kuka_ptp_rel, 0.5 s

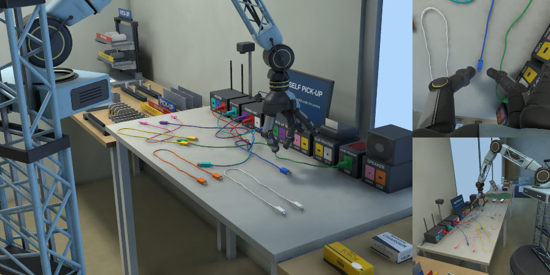R joints 34 52 -9 100 9 28 -29, 565 -453 94, -2 -5 -100, 95 -32 0, 24, tips 0 -25 176, 30 125 157, 0 22 179, -30 124 157. Torso joints 635. Base. Camera -932 -1194 705, 78 53 -33, 55 -83 -4

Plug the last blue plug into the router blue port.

PTP_REL {A1 0.35, A2 1.71, A3 0.06, A4 -0.72, A5 0.16, A6 -0.96, A7 0.17}
GRIP(24.3)
